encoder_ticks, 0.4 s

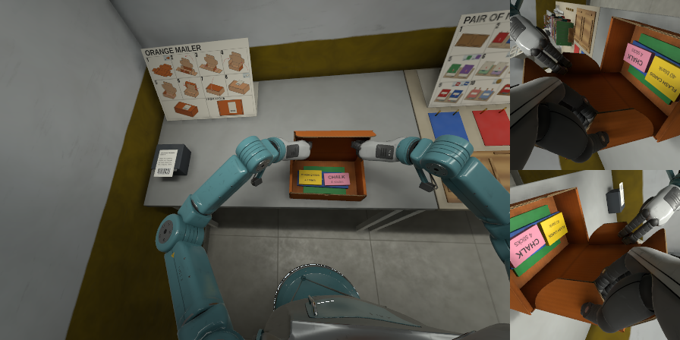R joints 57 29 -42 108 52 -72 -47, 562 -93 1005, 62 -8 -78, 6 100 -5, 0, tips 16 41 122, 21 55 124, 4 58 123. L joints 64 38 -51 105 64 -62 -52, 570 118 1005, 63 4 -78, 1 100 6, 0, tips 16 -42 122, 21 -56 123, 5 -57 123. Torso joints 306. Base. Camera 228 130 1648, 37 16 -91, 5 -99 -15
2692,2381,1568,3276,2641,1231,1519,0,16,41,122,21,55,124,4,58,123,2773,2486,1469,3244,2781,1338,1462,0,16,-42,122,21,-56,123,5,-57,123,306,0,0,2048

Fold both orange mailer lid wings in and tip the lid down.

2615,2407,1548,3378,2515,1294,1544,0,17,54,117,20,47,120,4,56,123,2694,2523,1463,3355,2640,1411,1511,0,17,-56,116,20,-48,120,5,-55,123,306,0,0,2048
